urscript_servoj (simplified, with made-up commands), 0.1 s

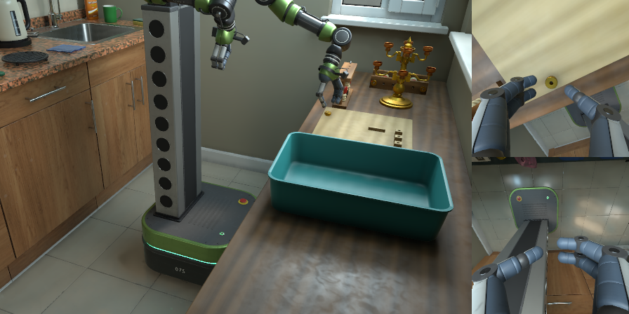R joints -4 -46 130 40 -91 91, 142 -147 981, -13 -1 -99, 6 -100 0, 19, tips 0 -19 130, 12 18 131, -12 17 130. L joints -6 11 59 34 -84 51, 495 118 827, 16 0 -99, -56 -83 -9, 43, tips 0 31 145, 12 -29 146, -12 -30 146. Torso joints 822. Base. Camera 683 -1462 1376, -30 83 -46, 93 35 3
right: servoj([-0.0716, -0.8011, 2.2686, 0.6942, -1.5822, 1.5936])
right: rq_move(216)
right: set_thumb([0.000, -0.019, 0.130])
right: set_index([0.012, 0.018, 0.131])
right: set_middle([-0.012, 0.017, 0.130])
left: servoj([-0.1062, 0.1977, 1.0310, 0.5886, -1.4651, 0.8966])
left: rq_move(167)
left: set_thumb([0.000, 0.031, 0.145])
left: set_index([0.012, -0.029, 0.146])
left: set_middle([-0.012, -0.030, 0.146])
set_torso([0.822])
set_base([0.000, 0.000, 0.0000])

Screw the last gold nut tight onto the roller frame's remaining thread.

right: set_index([0.012, 0.018, 0.130])
right: set_middle([-0.012, 0.018, 0.130])
left: servoj([-0.0947, 0.3272, 0.7944, 0.6279, -1.4728, 0.9672])
left: set_index([0.012, -0.030, 0.146])
left: set_middle([-0.012, -0.030, 0.147])
set_base([0.000, 0.000, 0.0001])
